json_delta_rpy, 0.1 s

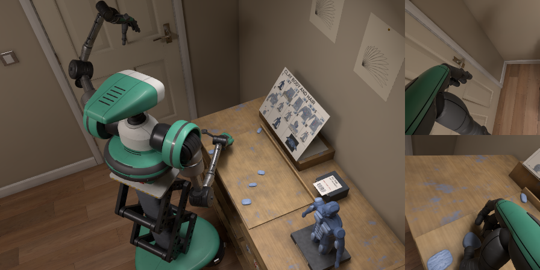R 423 -154 30, 2 26 -97, 100 -6 1, 25, tips 16 19 106, 16 75 107, 7 44 74, -10 40 66, -21 39 60. L 431 306 629, 0 0 -100, -100 0 0, 96, tips 15 12 123, 21 -106 124, 4 -106 125, -13 -107 122, -28 -104 102. Base. Camera -758 -822 1633, 56 37 -74, 47 -88 -9

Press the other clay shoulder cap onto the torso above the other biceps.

{"right": {"position": {"x": 0.3, "y": -0.3, "z": -5.0}, "rotation": {"roll": -0.2, "pitch": 0.2, "yaw": 0.0}}}
